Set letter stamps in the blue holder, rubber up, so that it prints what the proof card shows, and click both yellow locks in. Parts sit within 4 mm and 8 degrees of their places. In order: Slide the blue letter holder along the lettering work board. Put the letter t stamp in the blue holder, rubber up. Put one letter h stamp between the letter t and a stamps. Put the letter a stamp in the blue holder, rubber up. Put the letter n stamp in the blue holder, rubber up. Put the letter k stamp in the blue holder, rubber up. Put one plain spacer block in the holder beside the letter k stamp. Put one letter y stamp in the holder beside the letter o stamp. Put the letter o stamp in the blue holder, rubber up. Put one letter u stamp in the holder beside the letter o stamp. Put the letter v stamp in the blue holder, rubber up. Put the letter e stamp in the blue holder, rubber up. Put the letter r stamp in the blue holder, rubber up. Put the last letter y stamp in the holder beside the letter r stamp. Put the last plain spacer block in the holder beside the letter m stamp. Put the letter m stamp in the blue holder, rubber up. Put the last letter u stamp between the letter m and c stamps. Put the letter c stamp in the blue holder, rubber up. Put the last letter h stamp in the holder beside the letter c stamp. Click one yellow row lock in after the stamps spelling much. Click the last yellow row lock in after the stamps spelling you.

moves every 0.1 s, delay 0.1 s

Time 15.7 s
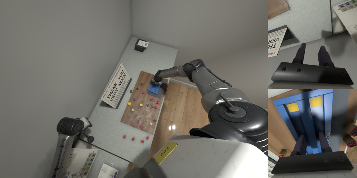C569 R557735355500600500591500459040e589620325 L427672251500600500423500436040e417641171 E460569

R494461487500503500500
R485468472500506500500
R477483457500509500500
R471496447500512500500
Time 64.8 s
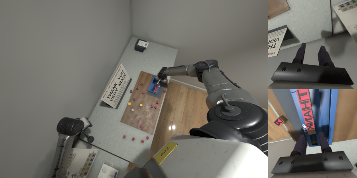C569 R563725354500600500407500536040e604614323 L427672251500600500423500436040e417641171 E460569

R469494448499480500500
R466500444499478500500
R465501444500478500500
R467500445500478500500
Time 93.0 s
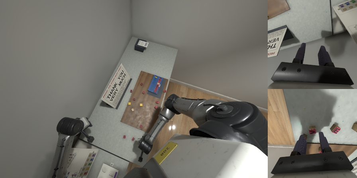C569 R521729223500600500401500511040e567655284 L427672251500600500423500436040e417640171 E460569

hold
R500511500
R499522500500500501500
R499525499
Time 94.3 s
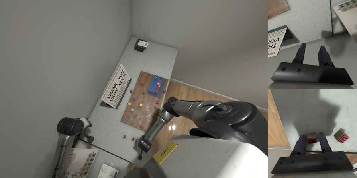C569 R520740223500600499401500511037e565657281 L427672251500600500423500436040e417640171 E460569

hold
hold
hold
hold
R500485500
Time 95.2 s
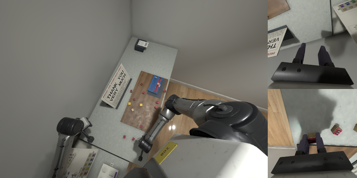C569 R521727225500600499401500512023e569654289 L427672251500600500423500436040e417641171 E460569

R512489557500504498500e522477540
R514498564499505498500e524474541
R514500565499505498500e524472538
R514500565499505497500e523471534
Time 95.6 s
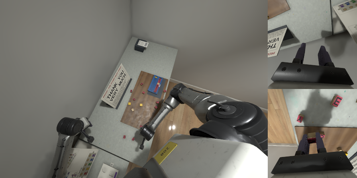C569 R526722249502600498402503518023e578643305 L427672251500600500423500436040e417641171 E460569

R514500565499505497500e521470530
R514500565500505497500e519470527
R514500564500505498500e517472523
R514500564499505498500e516473521
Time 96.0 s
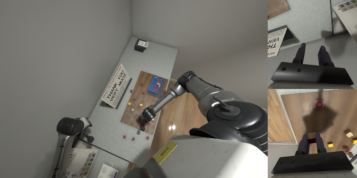C569 R532722279507600497404507526023e587631317 L427672251500600500423500436040e417640171 E460569

R513500565499505498500e513475518
R513500565500505497500e510477515
R513500564500505497500e507479513
R514500564499505498500e504482511
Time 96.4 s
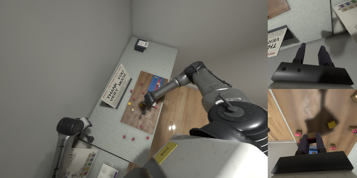C569 R536722306510599495406511532023e591620327 L426671254500600500423500436040e416640175 E460569

R514500564499504498500e502485510
R513502562500504497500e497490508
R512505558500504497500e493496505
R510511545500504498500e489503501
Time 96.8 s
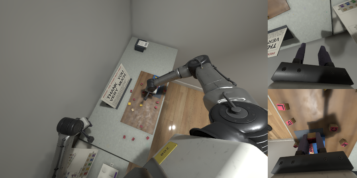C569 R543722336513599493409515539023e590615330 L426671254500600500423500436040e416640175 E460569

R507516531
R503512514
hold
hold
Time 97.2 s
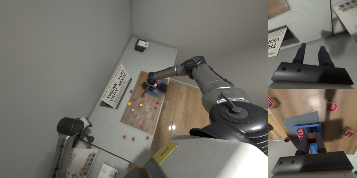C569 R545728341514599493410515540023e587619326 L427672251500600500423500436040e417641171 E460569

hold
hold
hold
R499506499501500499500
R499511498
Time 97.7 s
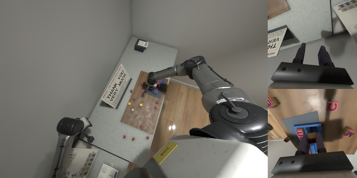C569 R545728341514599493410516540023e586619326 L427672251500600500423500436040e417640171 E460569

R498512497501500499500
R500510499
R500508500
R500506500
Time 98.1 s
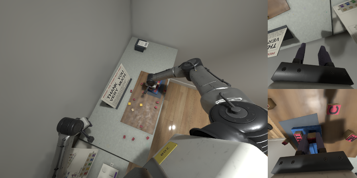C569 R545733341515599494410516541023e584622325 L427672251500600500423500436040e417640171 E460569

R499503500
R498502500501500501500
R499503500502500504500
R500505499503500507500
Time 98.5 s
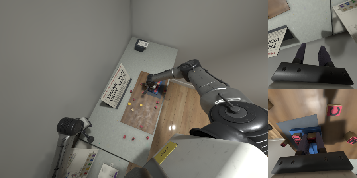C569 R544734341513599496410514541023e584623324 L427672251500600500423500436040e417640171 E460569

R500505498504500509500
R500505497504500510500
R500503498503500507500
hold
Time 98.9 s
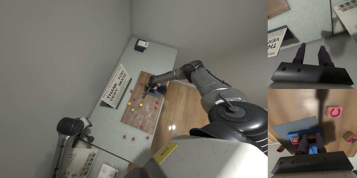C569 R544736340500600501409500541023e589623323 L427672251500600500423500436040e417640171 E460569

hold
R500501499500500500517
hold
hold
hold
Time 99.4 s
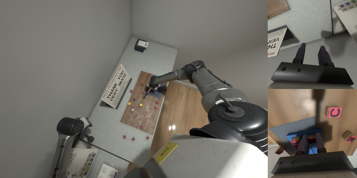C569 R544736340500600501409499541023e589623322 L427672251500600500423500436040e417641171 E460569

hold
hold
hold
hold
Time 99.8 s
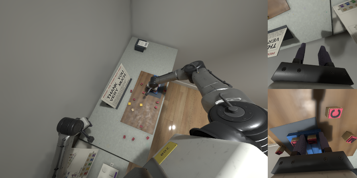C569 R544736340500600501409500541040e589623322 L427672251500600500423500436040e417640171 E460569

R500498500
R500486501
R499473498500499500500e513481510
R494467486500495499500
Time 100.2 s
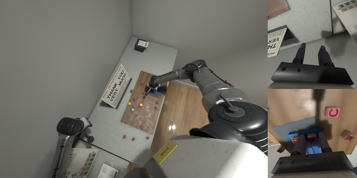C569 R544730339500600501409500541040e592619324 L427672251500600500423500436040e417641171 E460569

R487471469499490499500
R480483453499485500500
R477494445500482500500
R475500440500480500500e485514496
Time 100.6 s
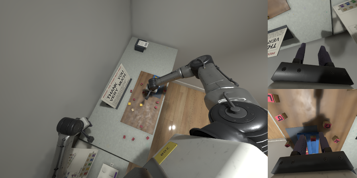C569 R537722322501600501402500522040e594617325 L427672251500600500423500436040e417640171 E460569

R474501440499480500500e480516495
R475500441499480500500e478518494
R476500440499480500500e476521491
R475500440500480500500e472522490
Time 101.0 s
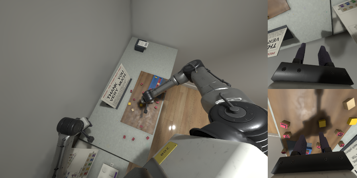C569 R525722294500600501401500489040e585625322 L427672251500600500423500436040e417641171 E460569

R475500442500481500500e468522488
R475500441499481500500e466523485
R475500441499480500500e463523482
R475500441500480500500e461522479
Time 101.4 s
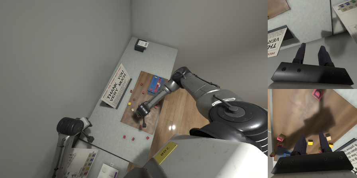C569 R515722269500600500408500461040e571635316 L427672251500600500423500436040e417641171 E460569

R475500441500480500500e458521476
R476500441499481500500e457520473
R475500442499481500500e457518470
R476503444500481500500e458517466
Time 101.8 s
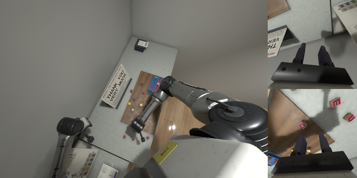C569 R506722247500600500421500439040e553643305 L427672251500600500423500436040e417640171 E460569

R478508447500482500500e461515464
R484516461500487500500e472512468
R490520477500492500500e484508475
R496514490
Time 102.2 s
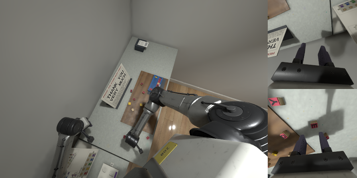C569 R498728233500600501435500424040e540647295 L426671254500600500423500436040e416640175 E460569

hold
hold
hold
hold
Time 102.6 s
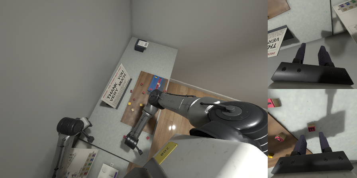C569 R498729229500600500435500424040e540649290 L427672251500600500423500436040e417640171 E460569

R500511500
R500522500499499500500
R501526499
R500522500500500500500
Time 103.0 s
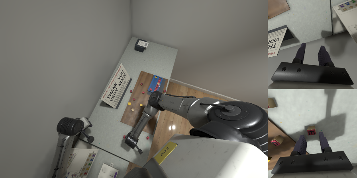C569 R498738229500600500435500424040e540650287 L427672251500600500423500436040e417641171 E460569

R500513500
hold
R500500500
R500500500
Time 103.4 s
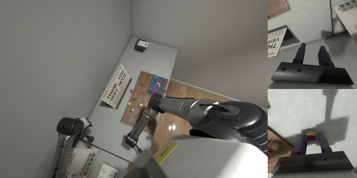C569 R498740229500600500435500424040e540651285 L427672251500600500423500436040e417640171 E460569

R500500500500500500460
R500500500
hold
hold
hold
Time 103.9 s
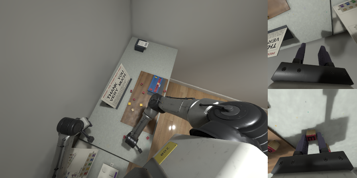C569 R498740229500600500435500424023e540651285 L427672251500600500423500436040e417640171 E460569

hold
hold
hold
R500486500e497496509
R500471501e498492518
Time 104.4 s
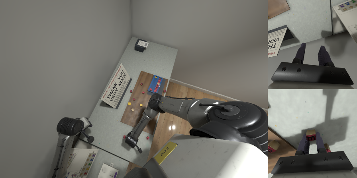C569 R498738229500600500435500424023e540651286 L427672251500600500423500436040e417641171 E460569

R503461509500502500500e504489526
R508460518500506499500e511487530
R515472535500511498500e523486535
R520487550500515498500e534485537
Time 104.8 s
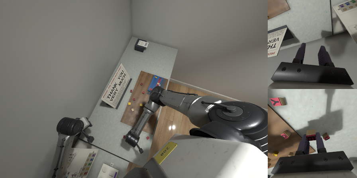C569 R501723236501600499429500429023e545646298 L427672251500600500423500436040e417640171 E460569

R525497558499518498500e540484536
R525500559499519498500e541482533
R524501559500518497500e540481529
R525500559500518497500e538479525
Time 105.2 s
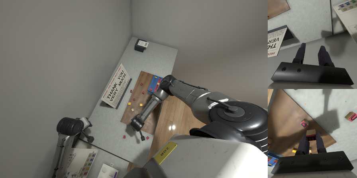C569 R513722264504600498412503453023e561638312 L427672251500600500423500436040e417641171 E460569

R525500559500518498500e536478523
R525500558501518498500e534478519
R524501558501518497500e531479516
R524500558501519497500e528478514
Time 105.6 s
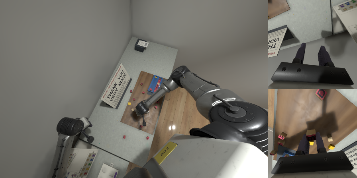C569 R522722285507600497403506475023e576629321 L427671251500600500423500436040e417640171 E460569

R525500558501519497500
R525500558501518497500
R524500558501518497500
R524500558501518497500e515483508
